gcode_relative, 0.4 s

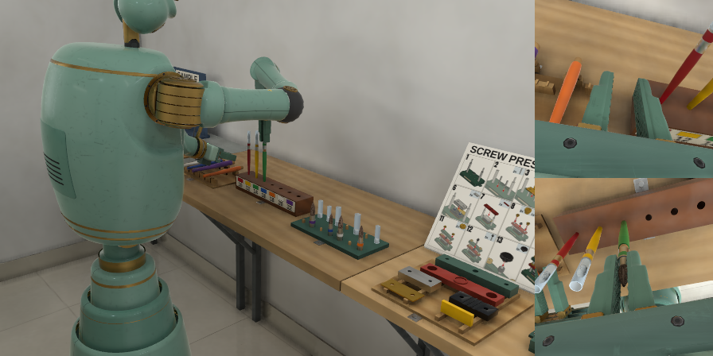R 508 21 196, 0 0 -100, 1 -100 0, 9. L 471 164 106, 93 1 -37, 1 -100 0, 22. Base. Camera -523 -1304 647, 58 74 -33, 79 -62 1

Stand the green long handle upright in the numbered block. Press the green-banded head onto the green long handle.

T1 G91 G1 X0.5 Y0.2 Z-4.1 A0.0 B0.0 C0.0 S0.2
